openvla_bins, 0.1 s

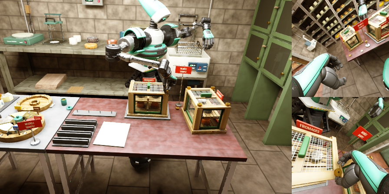R 137 -48 1290, -3 88 47, 52 -39 76, 39, tips 10 18 124, 24 72 126, 7 72 125, -10 40 66, -22 40 59. L 485 -410 1620, -4 88 47, -12 -47 87, 32, tips 15 -24 124, 21 -70 125, 4 -70 125, -13 -71 122, -28 -73 109. Base. Camera 766, 3 -88 -47

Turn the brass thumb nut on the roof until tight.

128 131 124 128 128 128 106 129 129 128 128 128 128 128 128 128 128 128 128 128 128 128 128 128 128 128 128 128 84 128 128 128 128 128 128 128 128 128 128 128 128 128 128 128 128 128 128
